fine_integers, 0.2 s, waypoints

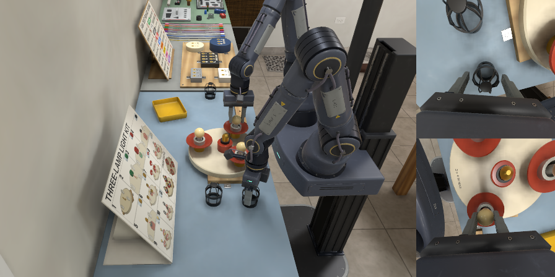R 317 -101 119, 0 1 -100, 100 -2 0, 35. L 303 222 47, 0 0 -100, -43 -90 0, 74. Base. Camera 504 967 854, -6 -79 -61, -100 5 2
31730,-10051,11855,-22384,-21970,-42,3542,30251,22221,4672,30637,-6901,22,7400,0,0,0

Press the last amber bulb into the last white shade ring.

31748,-10098,11809,-22385,-21971,-27,7342,30262,22221,4664,30644,-6896,27,4500,8,-1,1
